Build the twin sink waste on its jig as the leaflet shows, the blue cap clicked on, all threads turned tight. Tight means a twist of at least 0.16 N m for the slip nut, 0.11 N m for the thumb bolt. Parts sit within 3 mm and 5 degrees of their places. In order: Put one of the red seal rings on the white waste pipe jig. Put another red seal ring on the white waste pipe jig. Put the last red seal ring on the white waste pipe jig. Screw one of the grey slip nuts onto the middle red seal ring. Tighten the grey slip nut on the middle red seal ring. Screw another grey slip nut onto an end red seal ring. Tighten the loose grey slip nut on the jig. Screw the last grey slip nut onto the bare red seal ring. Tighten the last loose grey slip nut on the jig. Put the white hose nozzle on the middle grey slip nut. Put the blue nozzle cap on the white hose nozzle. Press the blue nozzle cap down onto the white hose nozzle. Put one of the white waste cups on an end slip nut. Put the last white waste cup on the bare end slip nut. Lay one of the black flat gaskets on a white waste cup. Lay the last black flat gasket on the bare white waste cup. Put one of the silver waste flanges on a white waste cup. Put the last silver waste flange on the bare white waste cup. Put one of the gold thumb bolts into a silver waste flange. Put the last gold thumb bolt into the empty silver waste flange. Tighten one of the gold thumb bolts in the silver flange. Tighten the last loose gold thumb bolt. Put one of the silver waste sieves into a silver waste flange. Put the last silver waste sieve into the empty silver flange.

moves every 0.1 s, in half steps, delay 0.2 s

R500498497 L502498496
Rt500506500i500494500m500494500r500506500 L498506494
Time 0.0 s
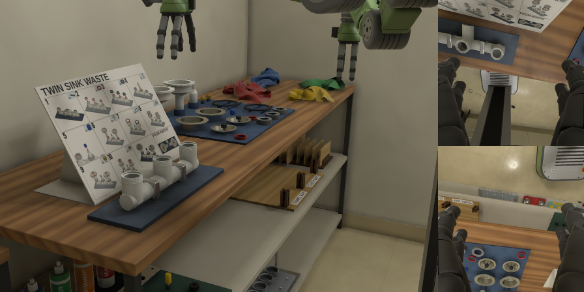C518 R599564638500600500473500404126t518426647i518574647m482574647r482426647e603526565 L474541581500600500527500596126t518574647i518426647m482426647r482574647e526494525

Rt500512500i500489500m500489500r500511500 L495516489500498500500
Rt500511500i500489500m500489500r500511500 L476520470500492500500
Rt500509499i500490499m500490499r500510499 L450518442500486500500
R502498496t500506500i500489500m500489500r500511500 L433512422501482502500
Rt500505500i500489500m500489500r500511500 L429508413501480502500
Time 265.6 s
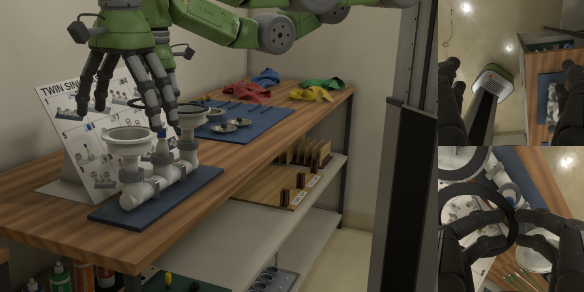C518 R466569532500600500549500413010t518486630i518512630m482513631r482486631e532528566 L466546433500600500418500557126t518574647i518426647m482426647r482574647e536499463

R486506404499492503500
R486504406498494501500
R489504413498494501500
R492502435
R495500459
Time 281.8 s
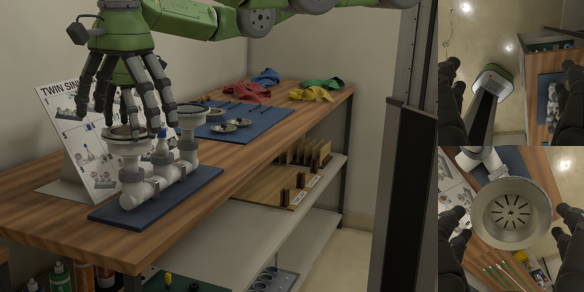C518 R454571512500600500556500417118t518433647i518567647m482567647r482433647e520518553 L466546432500600500418500557126t518574647i518426647m482426647r482574647e536499463

R517472604500522500500
R517482604502524499500
R513492580501520497500
R508496552501514497500
R504500526
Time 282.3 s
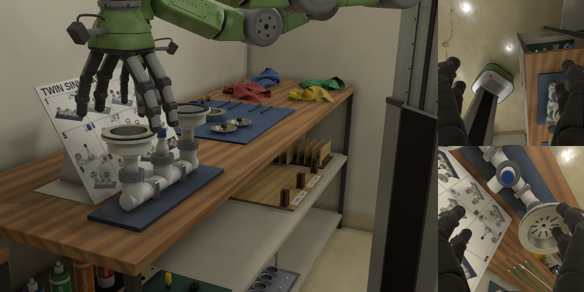C518 R457565535499600499540499408118t518433647i518567647m482567647r482433647e526524566 L466545433500600500418500557126t518574647i518426647m482426647r482574647e536499463

hold
hold
hold
hold
B496495500
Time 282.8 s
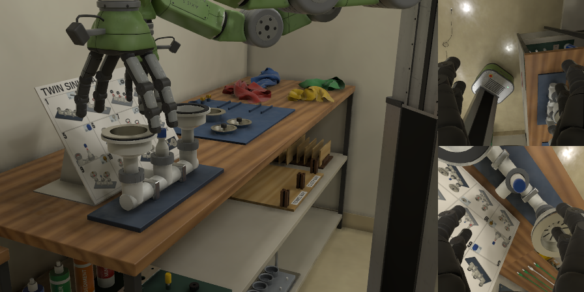C518 R457565538500600500537500407118t518433647i518567647m482567647r482433647e526524567 L466546432500600500418500557126t518574647i518426647m482426647r482574647e536499463

B489485500
B481474500
B474465500
B468457500
B464452500
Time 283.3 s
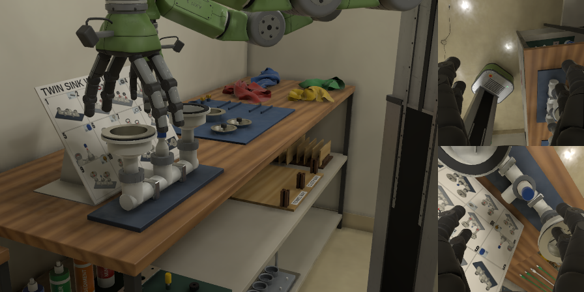C518 R461565549500600501537500407118t518433647i518567647m482567647r482433647e531524579 L470546442500600501417500556126t518574647i518426647m482426647r482574647e540499475

R504496505 B463450500
B463450500
B465452500
B468457500
B473465500
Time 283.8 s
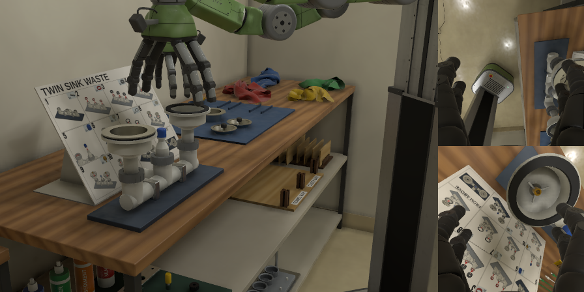C518 R473565582500600500537500407118t518433647i518567647m482567647r482433647e541524610 L482545476500600500418500557126t518574647i518426647m482426647r482574647e551499506

B480473500
B487482500
hold
hold
hold
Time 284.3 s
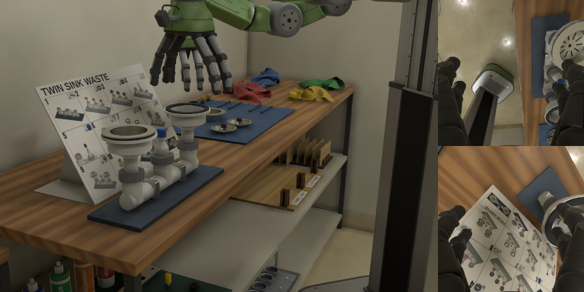C518 R479565598500600499537499407118t518433647i518567647m482567647r482433647e547524625 L487545492500600500418500557126t518574647i518426647m482426647r482574647e556499521

hold
hold
hold
hold
hold
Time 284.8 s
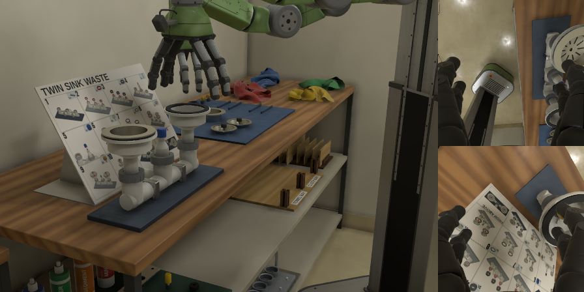C518 R478565596500600500537500407118t518433647i518567647m482567647r482433647e547524625 L487546489500600500417500556126t518574647i518426647m482426647r482574647e557499520

hold
hold
R504504511
R507508534500504500500
R512518561500512500500
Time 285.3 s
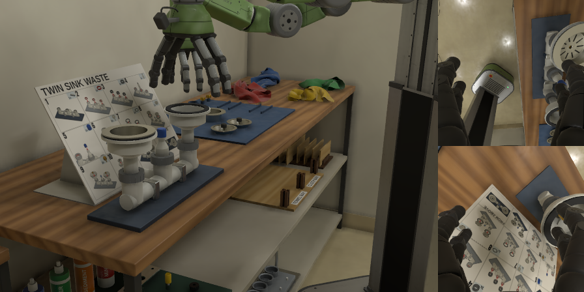C518 R478565597500600500537500407118t518433647i518567647m482567647r482433647e547524625 L487546490500600500418500557126t518574647i518426647m482426647r482574647e556499521

R514526584500518500500
R514532596500522500500
R513532599500524500500
R512534597500526500500
R512534597502526499500
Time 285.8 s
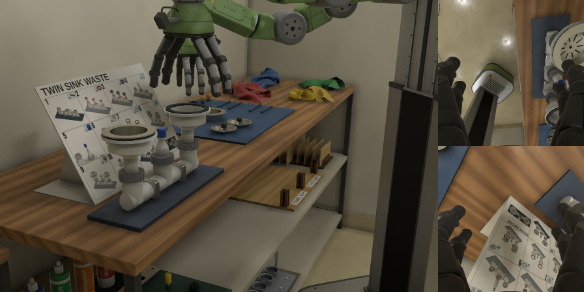C518 R481572618500600499521499402118t518433647i518567647m482567647r482433647e553532636 L487545490500600500418500557126t518574647i518426647m482426647r482574647e557499521

R514534596502526499500
R515532598502526499500
R515534598500526500500
R515534598501526502500
R515534598503526501500
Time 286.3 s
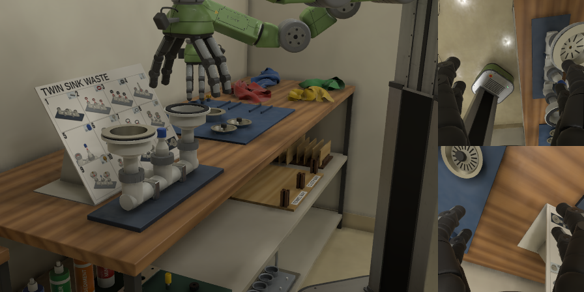C518 R484582645500600499497499400118t518433647i518567647m482567647r482433647e559538645 L487546490500600500418500557126t518574647i518426647m482426647r482574647e556499521

R515532598502526499500
R512532597502526499500
R512534597502526499500
R514532596501526502500
R514532596501526502500
